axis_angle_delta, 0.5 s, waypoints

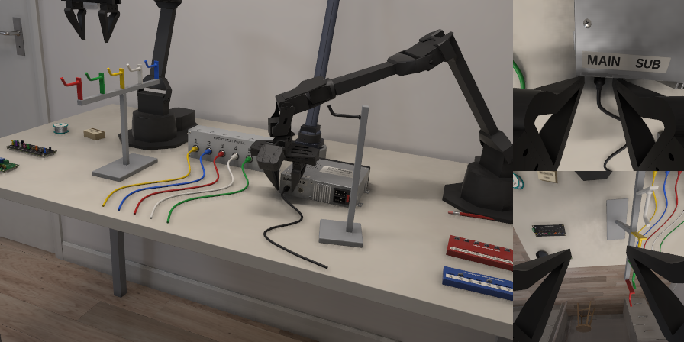R 300 -470 1122, 1 1 -100, 0 100 1, 66. L 272 29 826, -15 2 -99, -1 100 2, 33. Camera 1262 355 1268, -86 -35 -36, -39 92 5

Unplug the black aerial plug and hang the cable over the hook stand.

right position: 0.0 0.0 0.0
left position: -0.5 -0.1 -0.8; rotation: -0.63 -0.42 -0.65 0.7
